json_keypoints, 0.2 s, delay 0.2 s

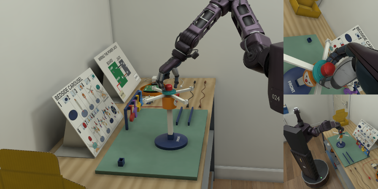R 320 -395 263, -1 0 -100, 97 -23 -1, 37, tips 13 14 105, 20 64 106, 6 64 106, -8 33 52, -18 33 47. Base. Camera 1028 798 730, -41 -85 -34, -88 46 -7
{"arm": {"points": [321.3, -394.8, 383.2, 292.1, -388.0, 263.5, 348.1, -401.2, 262.9], "thumb": [12.7, 14.0, 104.9], "index": [20.5, 64.1, 105.6], "middle": [5.6, 64.0, 105.9], "ring": [-8.1, 33.3, 52.5], "little": [-17.8, 32.6, 46.7]}, "base": [0.0, 0.0, 0.000]}

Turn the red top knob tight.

{"arm": {"points": [321.1, -396.9, 382.9, 295.3, -408.5, 262.9, 346.6, -385.2, 262.9], "thumb": [12.9, 14.1, 104.9], "index": [19.5, 63.8, 105.6], "middle": [5.6, 63.7, 105.9], "ring": [-8.1, 33.3, 54.4], "little": [-17.6, 32.0, 48.8]}}
